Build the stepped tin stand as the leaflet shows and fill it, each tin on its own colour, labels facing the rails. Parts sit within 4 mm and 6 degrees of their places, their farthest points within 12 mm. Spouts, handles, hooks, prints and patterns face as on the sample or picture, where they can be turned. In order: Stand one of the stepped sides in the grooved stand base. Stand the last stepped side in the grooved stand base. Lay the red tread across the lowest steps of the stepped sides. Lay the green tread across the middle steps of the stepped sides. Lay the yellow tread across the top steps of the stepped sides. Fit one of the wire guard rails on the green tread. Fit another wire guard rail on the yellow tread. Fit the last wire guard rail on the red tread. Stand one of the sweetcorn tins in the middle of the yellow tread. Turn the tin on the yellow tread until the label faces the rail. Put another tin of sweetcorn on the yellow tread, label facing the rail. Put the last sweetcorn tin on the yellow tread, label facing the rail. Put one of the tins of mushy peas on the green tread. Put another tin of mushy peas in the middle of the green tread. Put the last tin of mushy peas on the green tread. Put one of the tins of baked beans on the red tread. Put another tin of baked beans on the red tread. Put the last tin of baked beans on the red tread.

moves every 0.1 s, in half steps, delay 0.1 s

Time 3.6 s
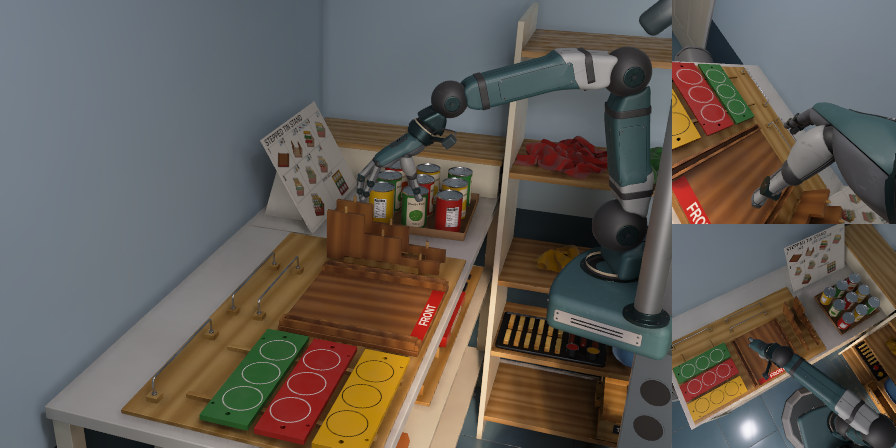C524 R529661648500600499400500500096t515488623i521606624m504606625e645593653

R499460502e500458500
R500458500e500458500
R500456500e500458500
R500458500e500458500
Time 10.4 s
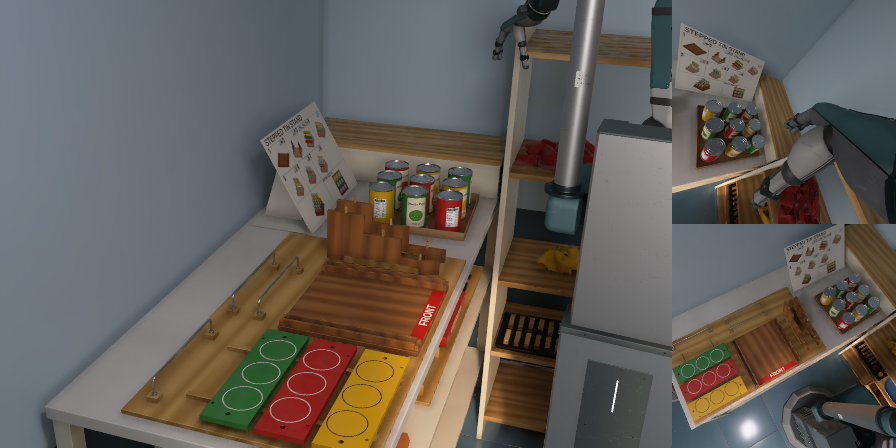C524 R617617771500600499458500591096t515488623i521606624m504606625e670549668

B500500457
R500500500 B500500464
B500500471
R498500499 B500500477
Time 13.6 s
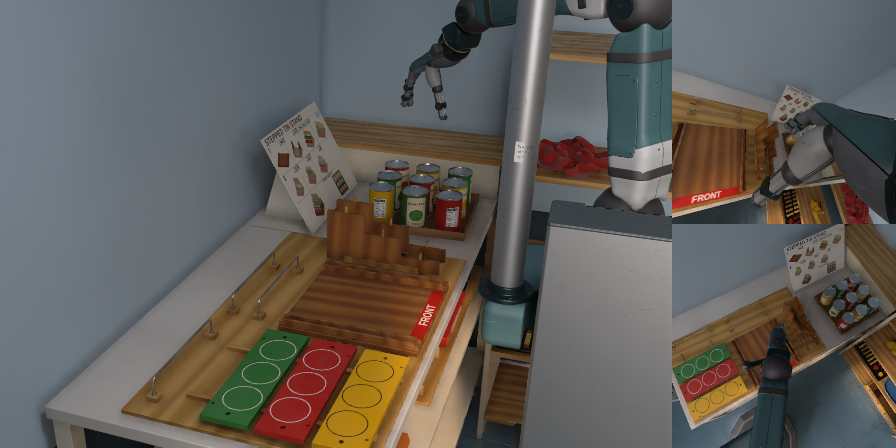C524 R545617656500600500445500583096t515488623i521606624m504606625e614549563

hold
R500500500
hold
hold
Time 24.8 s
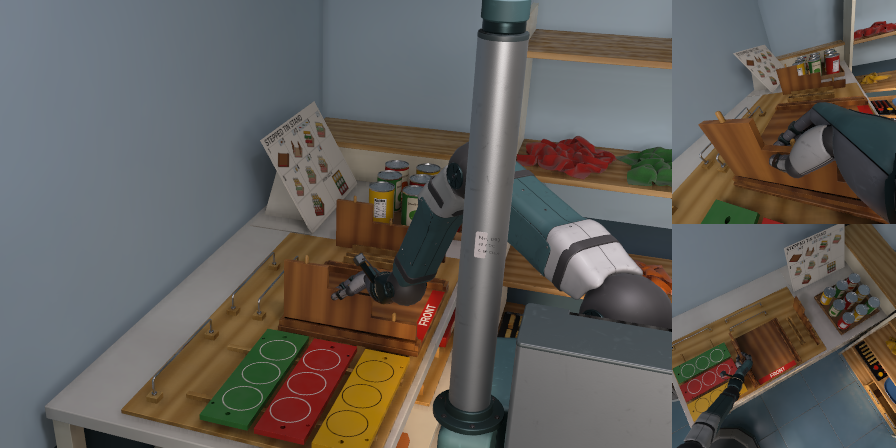C524 R502714634423556529538504592007t515534624i520556626m504556625e555612548

hold
hold
hold
R501500498t503524491i499483492m500492496
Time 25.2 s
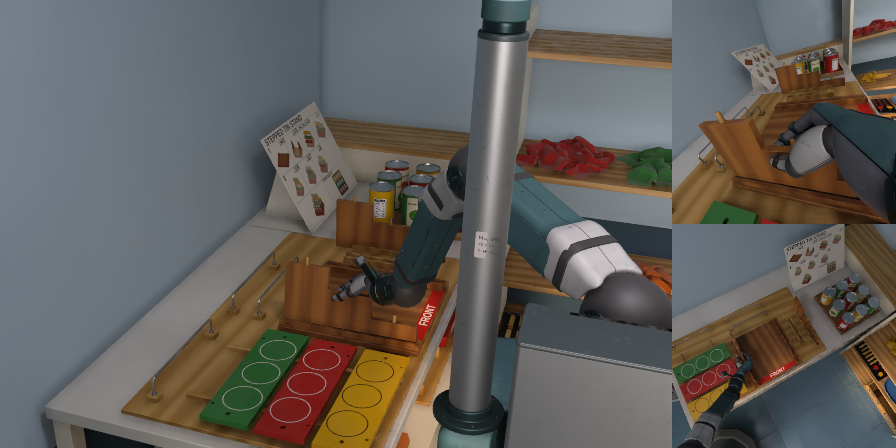C524 R502714634423556529538505592007t515534624i520556626m504556625e555612548

R501502498503500499500t504529488i499480490m501490495
R501504498t504530487m501489495
R499504497i500480490
R498508499500500500500
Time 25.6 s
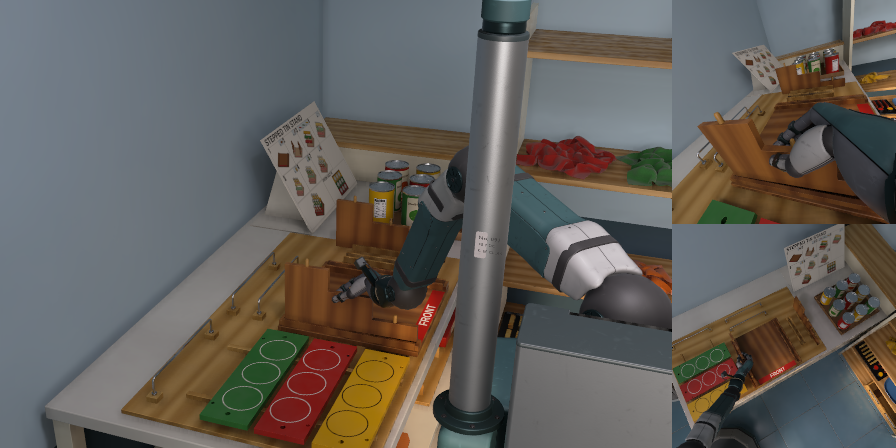C524 R503715634423556529538504593006t515534624i521555625m505556625e555613548

R496514500
R496520500
R496522498500500500500
R499524497
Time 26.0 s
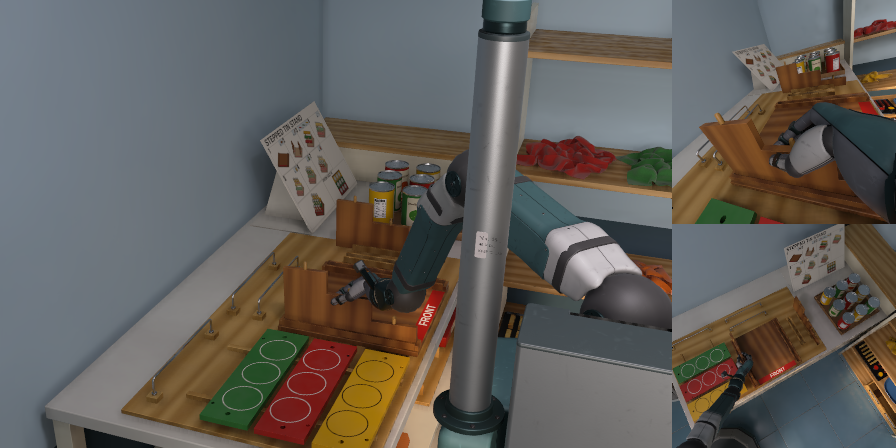C524 R502717634422556529537503593006t516535624i520555625m505556625e555615549

R500526496
R499526497
hold
hold
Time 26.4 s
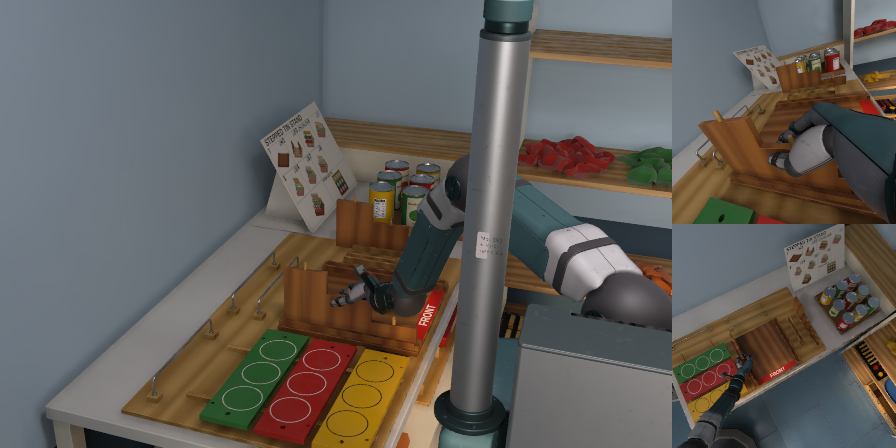C524 R502718634422555530537503593006t518535624i520555625m505556625e555617549

R496522498498500499500
R494522500
R495522502498500499500
R496520505
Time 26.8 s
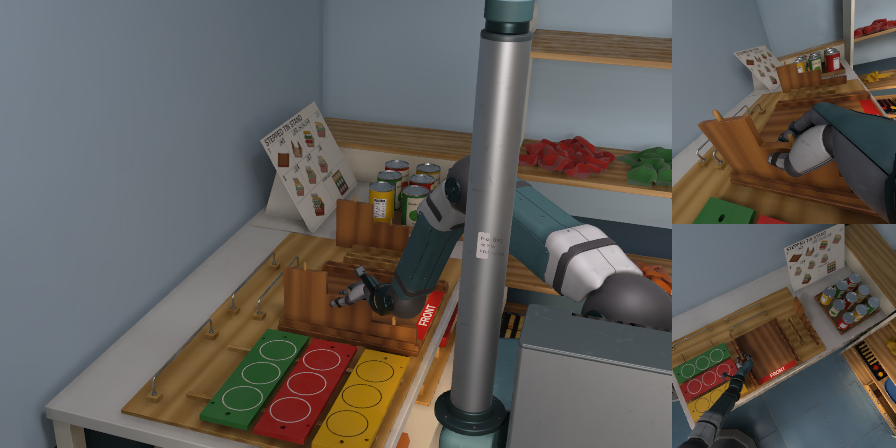C524 R502719634422554530537502593006t518535624i520555625m505556625e554618549

R495520502
R493520497
R492520494498498499500
R492520492
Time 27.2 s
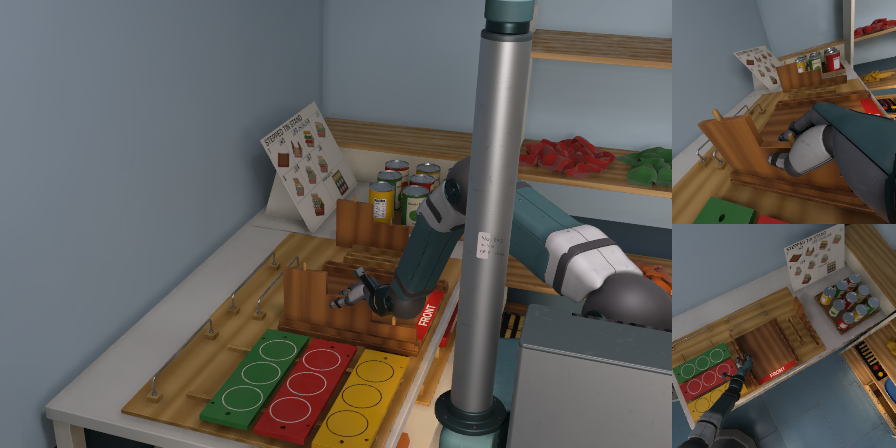C524 R501719633421554530537502593006t518534624i520555625m505556625e554618549

R494522498
R498522504496500498500
R501524503
R504522500
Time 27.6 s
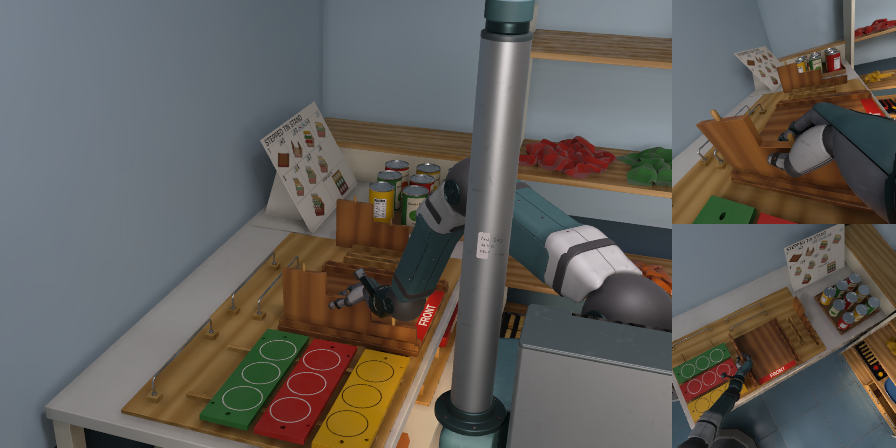C524 R501719633421554530537502593006t519534624i520555625m505556625e554619549

R503522497497500497500
hold
hold
R499522497498500499500
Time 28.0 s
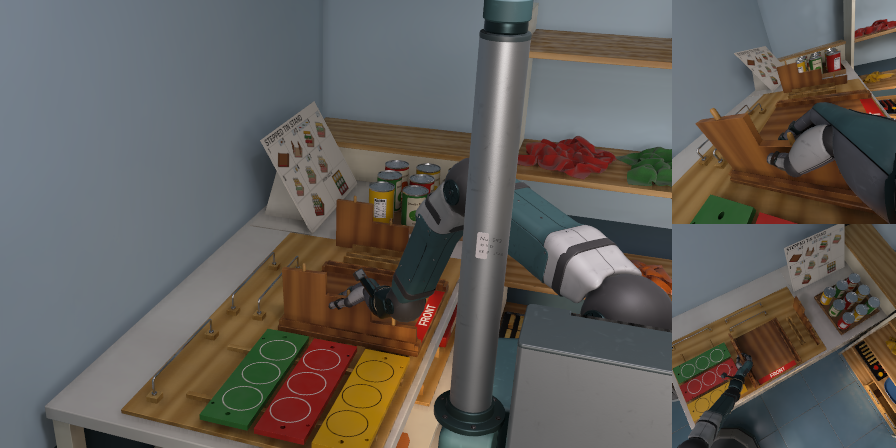C524 R501720633422554530537502593006t519534624i520555625m505556625e554619549

R494522498
R494522500498500499500
R495520502
R493520501
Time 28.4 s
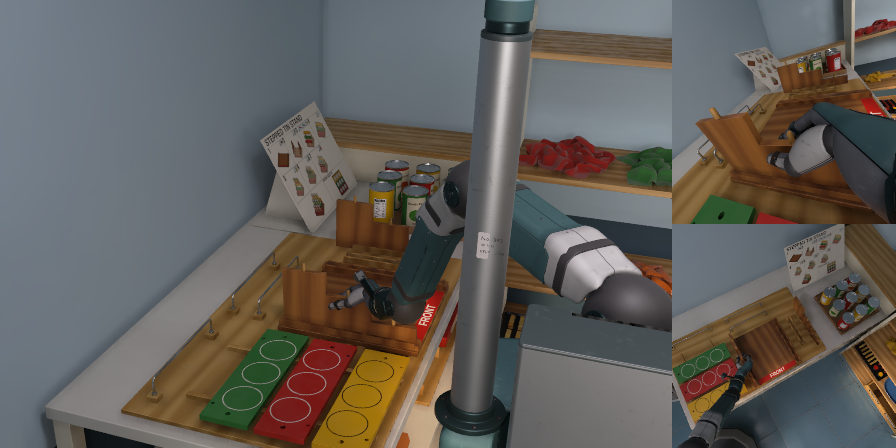C524 R501720633421553531537501593006t519534624i520555625m505556625e554620549

R494520500
R493520495498498499500
R492520492
R494520498
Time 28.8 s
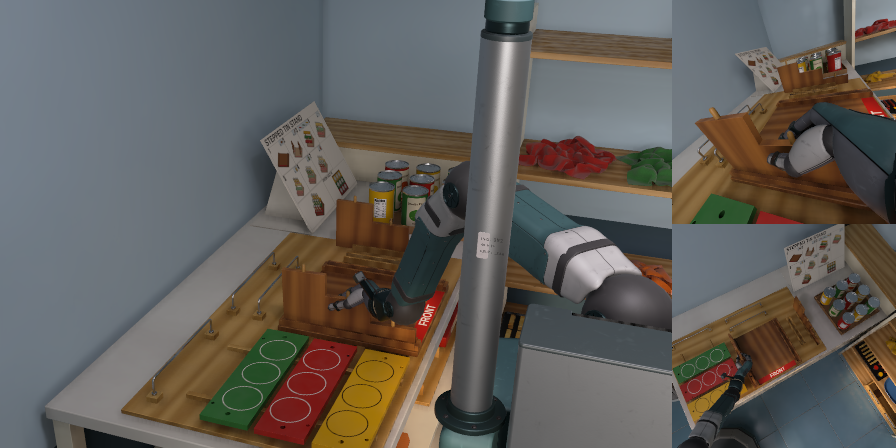C524 R501721633421553531537501593006t519534624i520555625m505556625e554620549

R497516501
R502518501496500498500
R503518499
R503518497
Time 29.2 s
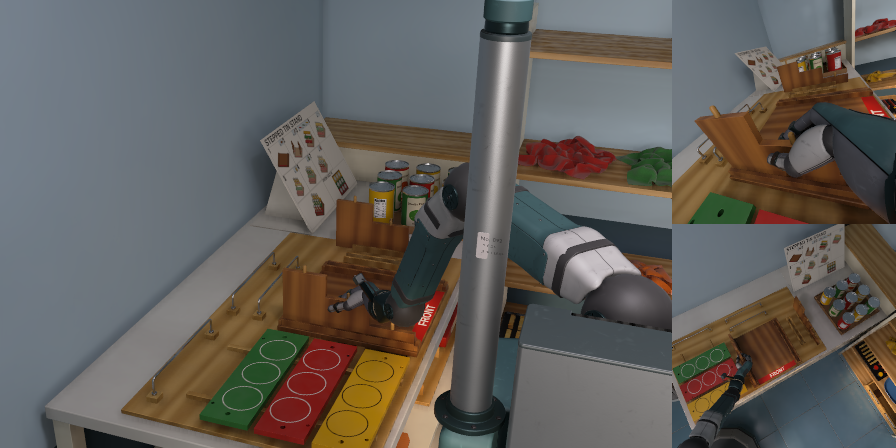C524 R501721633421553531537501593006t519534624i520555625m505556625e554620549

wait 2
R501514498t500516494i500490496m500494497
R501510498499500497500t499500500i500499500m500499500
R501508498t500498500i500502500m500502500
R499502497500500500500t499496500i499504500m500504500
R499494497t499491500i500512500m500513500
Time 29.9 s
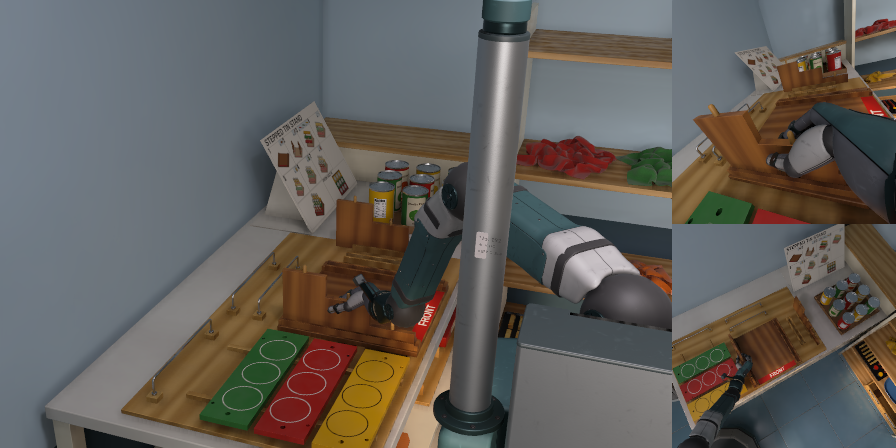C524 R501722633421554530537501593010t519532624i520557625m505558626e554620549

R500486500t497488500i500517500m500515500
R500472500t497493500i501511500m499510500
R500454500
R498432499t498500500
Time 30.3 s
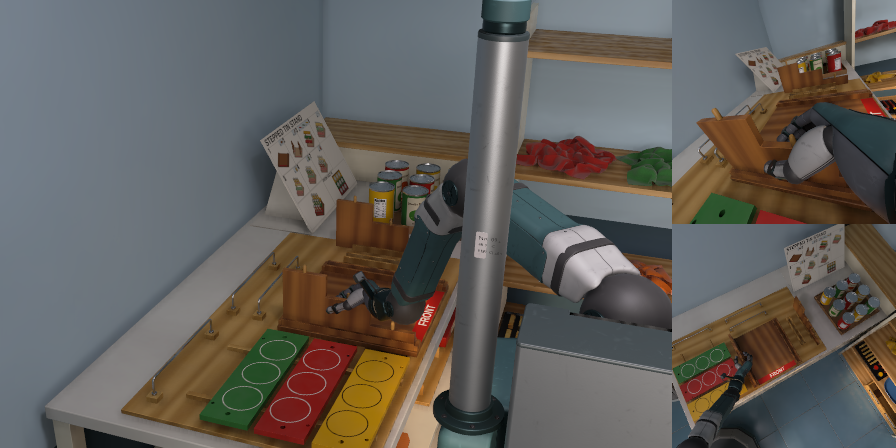C524 R501718633421554531537501593035t517522624i521572625m505572626e554615548

R497414501
R496404509500498496500
R492408520498496490500
R484440532497494486500
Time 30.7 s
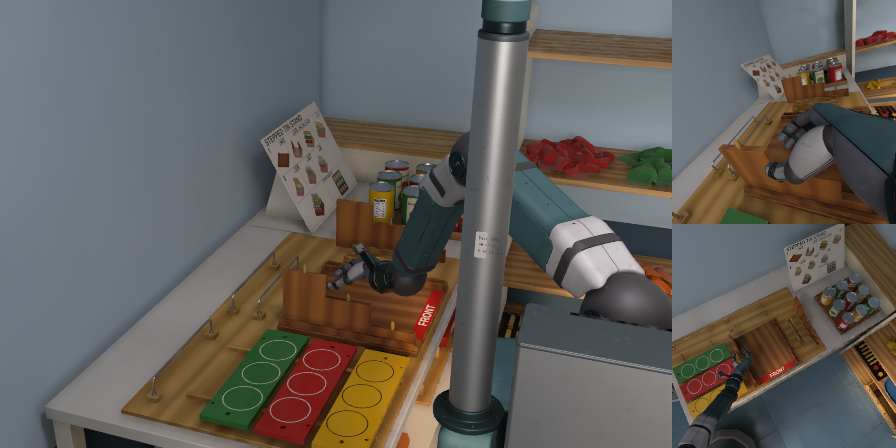C524 R501700634422555530536500593035t515522624i521572625m504572626e556601544

R482476538495494485500
R489498526498496490500
R498500510500498496500
hold
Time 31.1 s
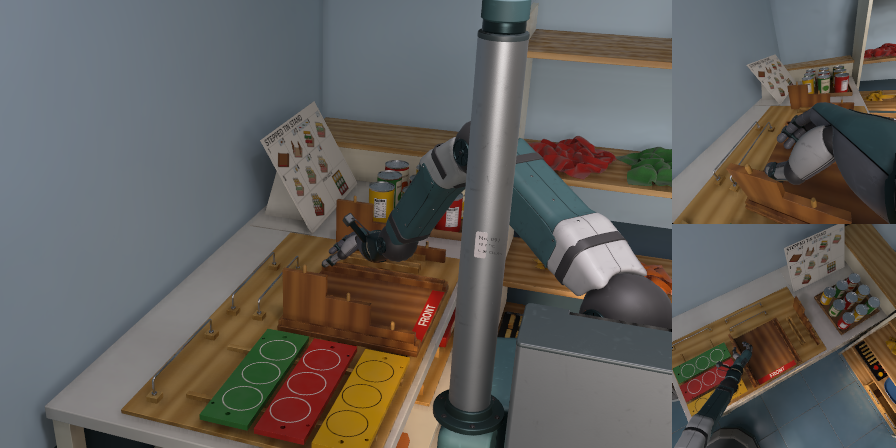C524 R498695640426562526533499594035t515522624i521572625m504572626e556601544

hold
hold
B505500500
B514500500
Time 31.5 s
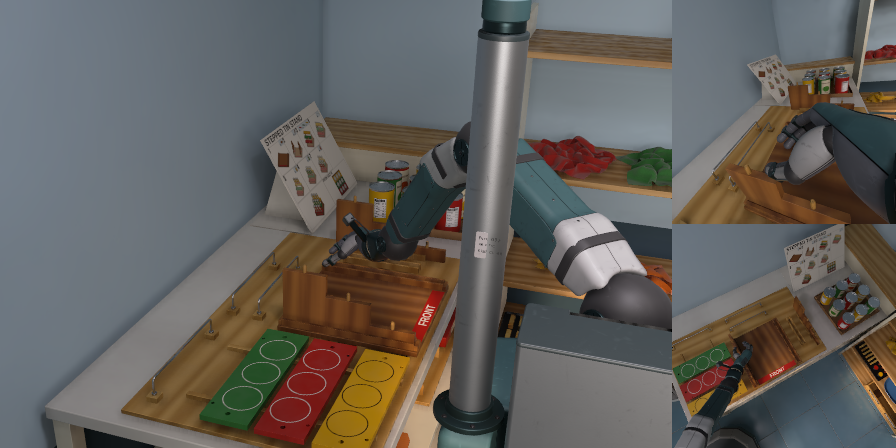C524 R498695640426562526533499594035t515522624i521572625m504572626e557601545

R501502503 B525500500
B534500500
B543500500
B551500500
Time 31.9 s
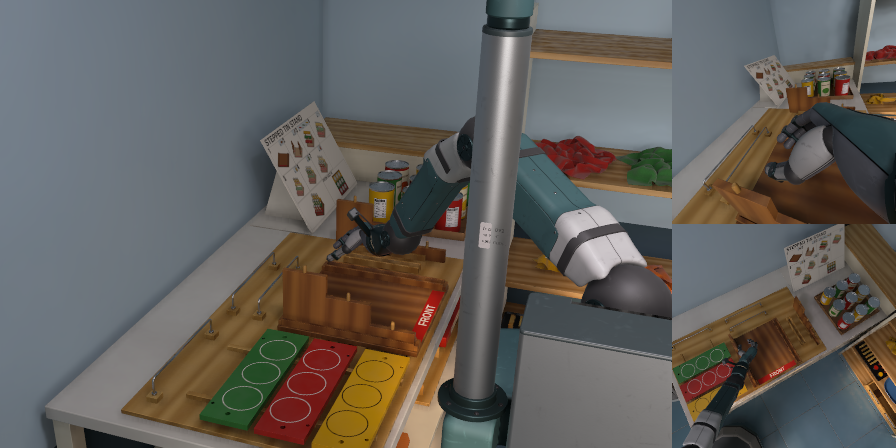C524 R502695651426562526533499594035t515522624i521572625m504572626e561601558

B558500500
B563500500
B567500500
B569500500
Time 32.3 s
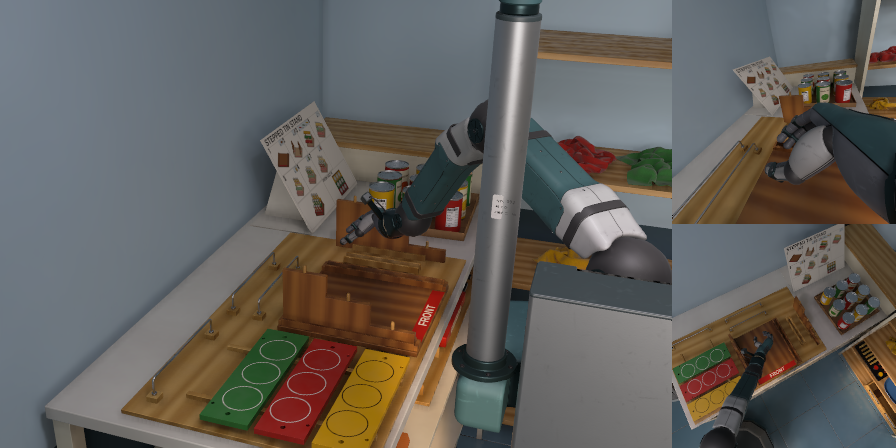C524 R510695674426562526533499594035t515522624i521572625m504572626e570601582

B571500500
B570500500
B569500500
B565500500
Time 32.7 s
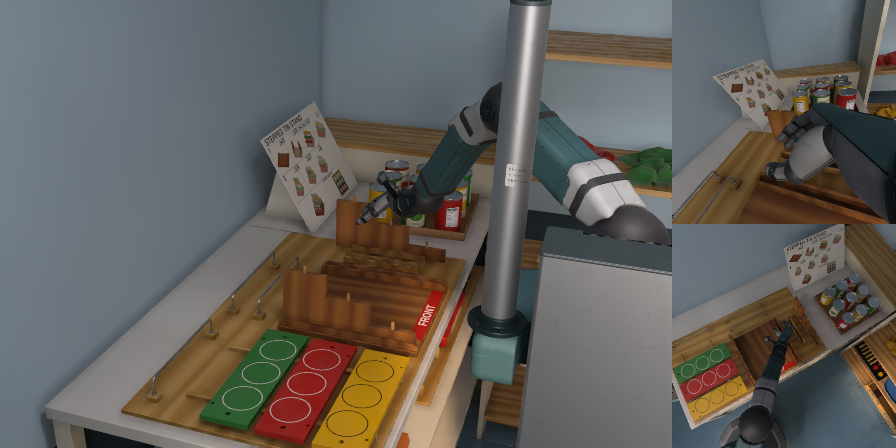C524 R520695702426562526533499594035t515522624i521572625m504572626e579601610

B560500500
B554500500
B546500500
B538500500
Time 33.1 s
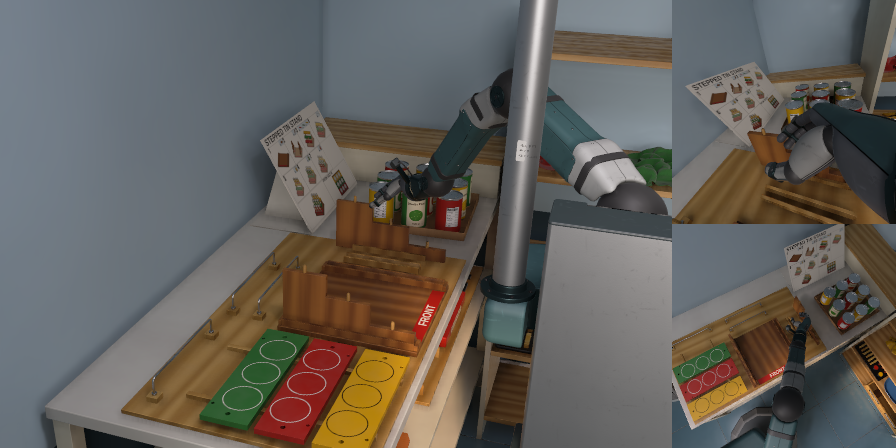C524 R528695726426562526533499594035t515522624i521572625m504572626e587601632

B529500500
B519500500
B509500500
hold
